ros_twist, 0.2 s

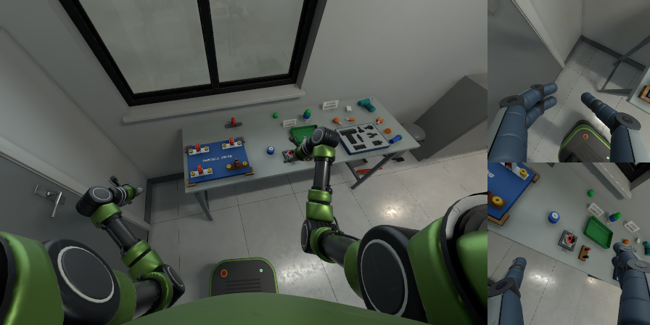R 621 -295 270, 63 -7 -78, 53 -70 48, 126, tips 0 -75 146, 12 74 147, -12 74 147. L 441 482 224, 26 38 -89, 58 -79 -17, 36, tips 0 27 145, 12 -25 147, -12 -25 147. Base. Camera 103 -4 988, 54 -3 -84, -6 -100 0

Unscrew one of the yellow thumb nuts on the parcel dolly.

right_twist: {linear: {x: 0.000, y: 0.000, z: 0.000}, angular: {x: 0.00, y: 0.00, z: 0.00}}
right_gripper: {position: 0.126}
right_thumb: {thumb_x: 0.000, thumb_y: 0.000, thumb_z: 0.000}
right_index: {index_x: 0.000, index_y: 0.000, index_z: 0.000}
right_middle: {middle_x: 0.000, middle_y: 0.000, middle_z: 0.000}
left_twist: {linear: {x: -0.010, y: 0.020, z: -0.045}, angular: {x: -0.34, y: 0.06, z: 0.61}}
left_gripper: {position: 0.036}
left_thumb: {thumb_x: 0.000, thumb_y: 0.000, thumb_z: 0.000}
left_index: {index_x: 0.000, index_y: 0.000, index_z: 0.000}
left_middle: {middle_x: 0.000, middle_y: 0.000, middle_z: 0.000}
cmd_vel: {linear: {x: 0.000, y: 0.000}, angular: {z: 0.00}}
